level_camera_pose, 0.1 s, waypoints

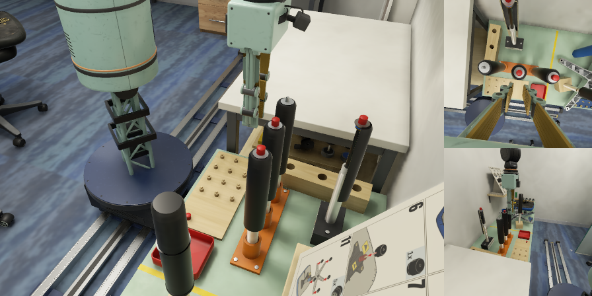R 68 424 611, 0 100 -1, -39 0 -92, 29. Base. Camera 799, 0 65 76, 100 0 0
R517606403500600499461500408029 B500500500

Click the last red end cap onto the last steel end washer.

R511611404500600500460500408029
